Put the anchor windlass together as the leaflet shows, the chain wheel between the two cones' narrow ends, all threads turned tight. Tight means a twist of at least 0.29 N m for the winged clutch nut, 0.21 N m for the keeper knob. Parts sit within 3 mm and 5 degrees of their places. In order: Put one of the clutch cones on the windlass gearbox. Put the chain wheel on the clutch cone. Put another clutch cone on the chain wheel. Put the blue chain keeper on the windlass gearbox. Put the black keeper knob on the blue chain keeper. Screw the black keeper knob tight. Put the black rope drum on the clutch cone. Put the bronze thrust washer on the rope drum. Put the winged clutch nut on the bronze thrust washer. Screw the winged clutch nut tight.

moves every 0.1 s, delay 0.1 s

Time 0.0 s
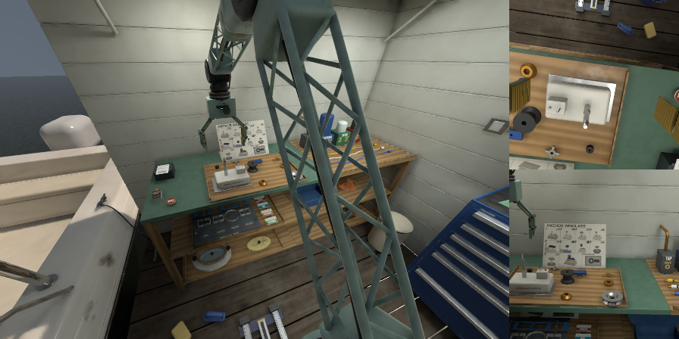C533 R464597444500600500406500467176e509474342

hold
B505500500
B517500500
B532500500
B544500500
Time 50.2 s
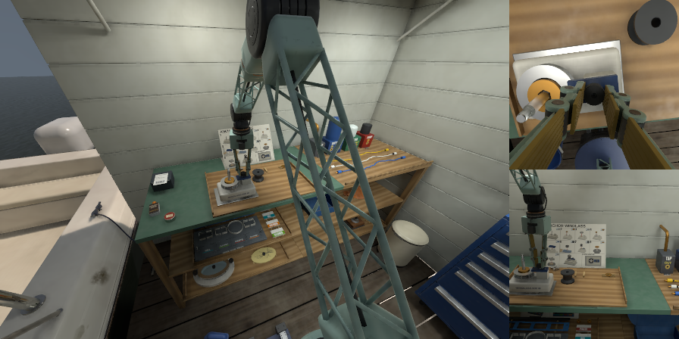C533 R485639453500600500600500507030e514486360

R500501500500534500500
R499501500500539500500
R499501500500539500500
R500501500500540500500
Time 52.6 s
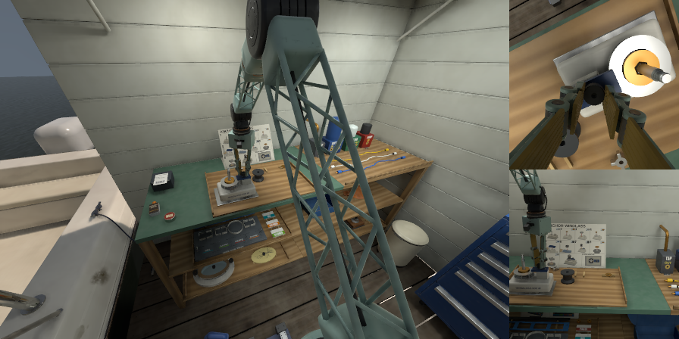C533 R485639453500600500405500531030e514487360

R499501500500540500500
R500501500500540500500
R499501500500539500500
R499501500500539500500
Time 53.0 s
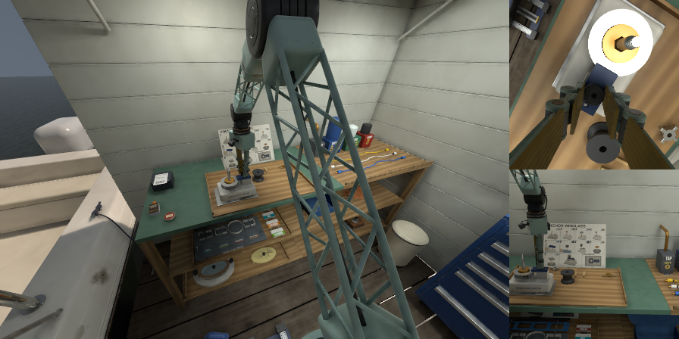C533 R485639453500600500440500580030e514487360

R499501500500539500500
R499501500500540500500
R499501500500540500500
R499501500500540500500
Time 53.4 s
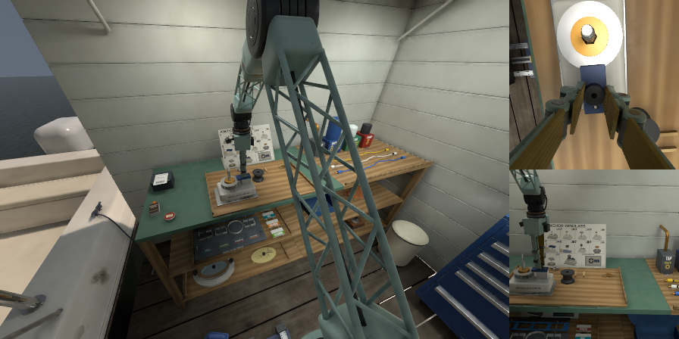C533 R485639453500600500497500600030e514487360

R499501500500539500500
R499501500500539500500
R499501500500539500500
R499501500500540500500
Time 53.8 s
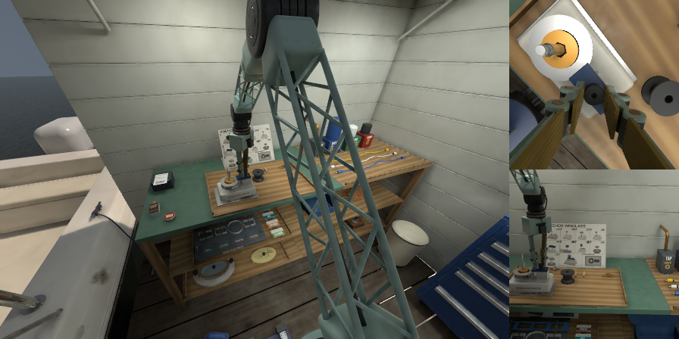C533 R485639453500600500554500584030e514487360

R499501500500536500500
R499501500500525500500
R499501500500514500511
hold
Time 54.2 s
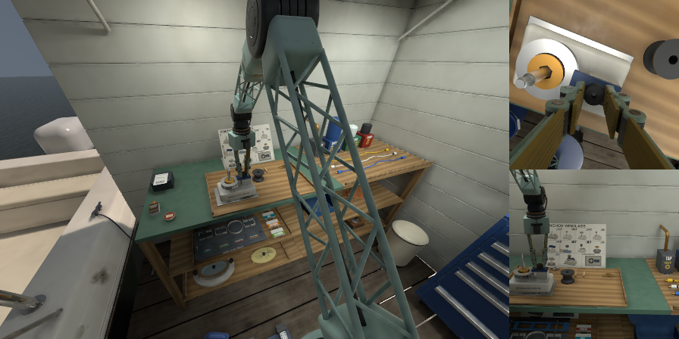C533 R485639453500600500586500551030e514487360

R499501500500501500500
hold
hold
hold
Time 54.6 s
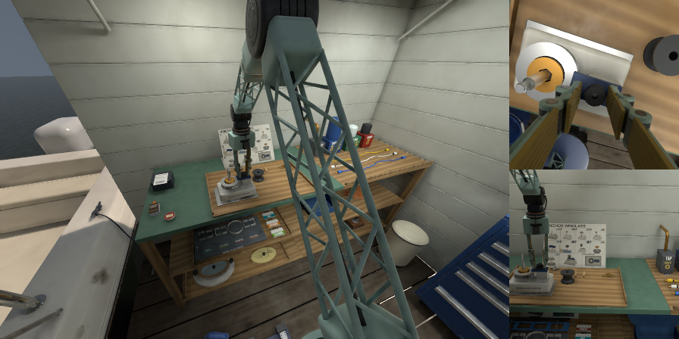C533 R484639452500600500587500549041e514487360

R500500500500495500500
R500500500500479500500
R500500500500465500500
R500500500500460500500
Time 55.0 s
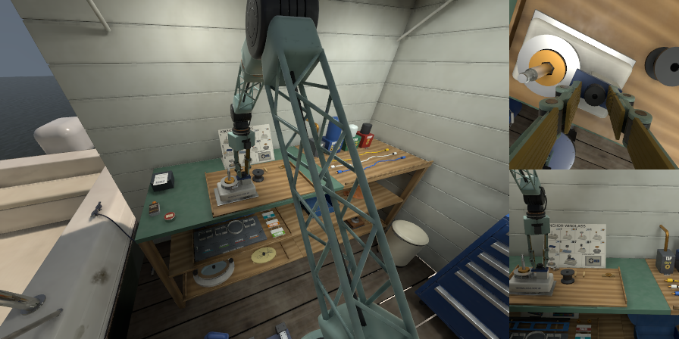C533 R484639452500600500575500567041e513487360

R500500500500459500500
R500500500500459500500
R500500500500460500500
R500500500500460500500
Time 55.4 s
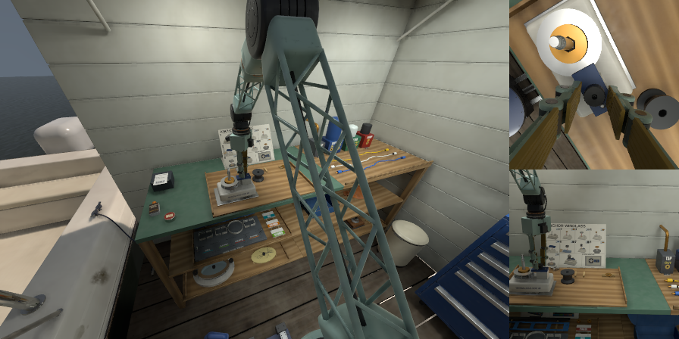C533 R484639452500600500522500598041e513487360

R500500500500459500500
R501500500500459500500
R501500500500460500500
R500500501500460500500
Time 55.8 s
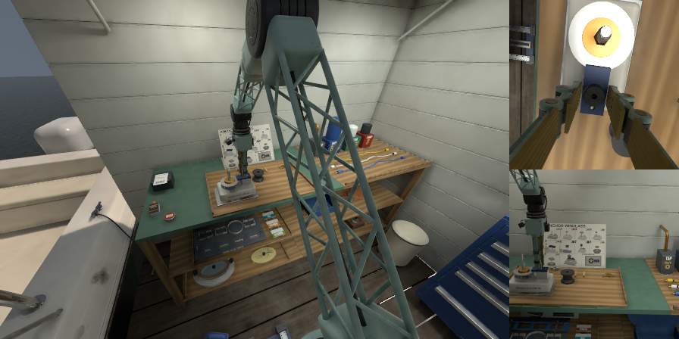C533 R485639452500600500460500592041e514487360

R499500500500459500500
R500500500500459500500
R500500500500460500500
R500500500500460500500
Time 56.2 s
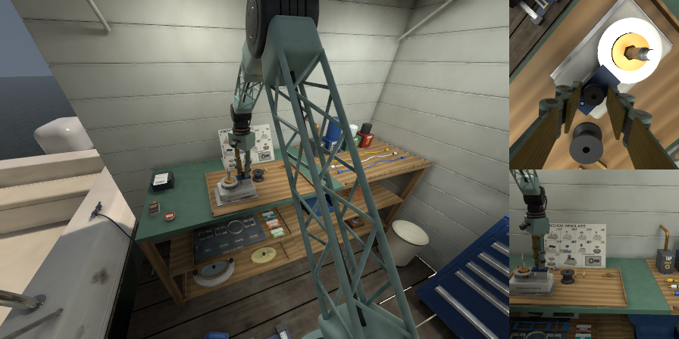C533 R485639453500600500414500551041e514487360

R500500500500460500500
R500500500500459500500
R500500500500459500500
R500500500500460500500
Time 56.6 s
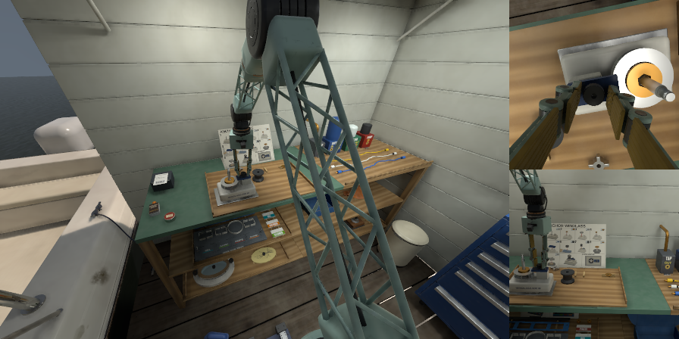C533 R484639453500600500400500491041e514487360

R500500500500461500500
R500500500500461500500
R500500500500460500500
R500500500500460500500
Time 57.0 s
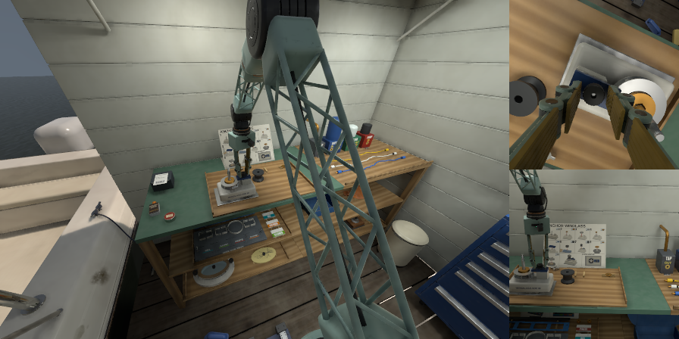C533 R485639453500600500423500436041e514487360

R500500500500460500500
R500500500500461500500
R500500500501461500500
R500500500501460500500
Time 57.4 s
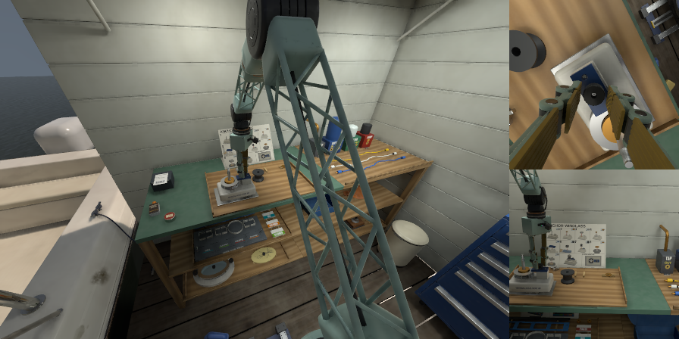C533 R485639453500600500474500404041e514487361

R500500500500460500500
R500500500500460500500
R500500500500460500500
R500500500500461500500
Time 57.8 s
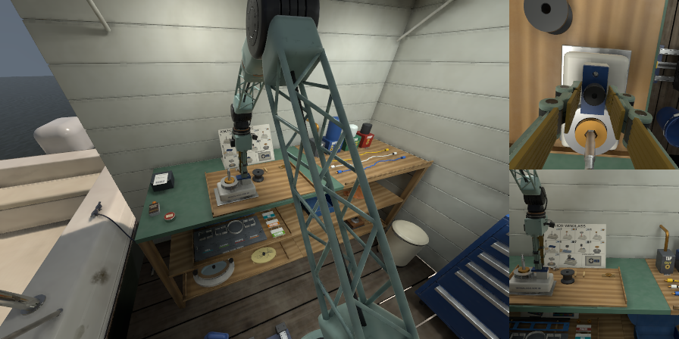C533 R485639453500600500535500406041e514487360

R500500500500461500500
R500500500500460500500
R500500500500460500500
R500500500500460500500
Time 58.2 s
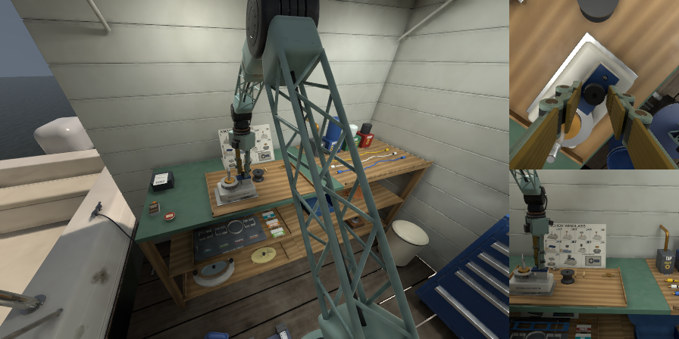C533 R485639453500600500582500443041e514487361

R500500500500459500500
R500500500500466500500
R500500501500479500500
R500500500500489500500
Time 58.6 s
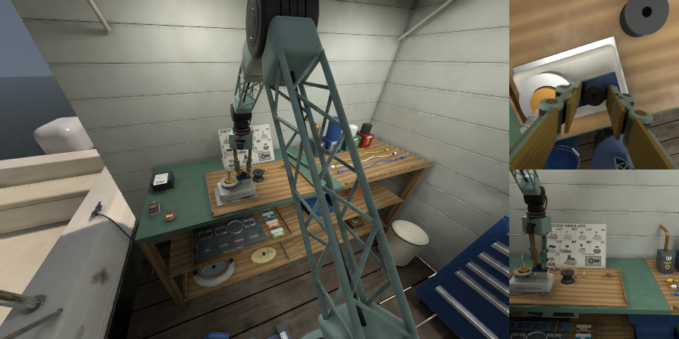C533 R485639453500600500600500494041e514487361

hold
hold
hold
R500500500500500500476
hold
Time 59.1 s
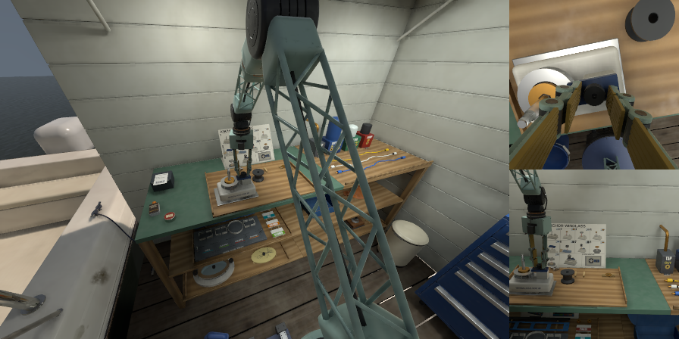C533 R485639453500600500600500500042e514487361

hold
hold
hold
hold
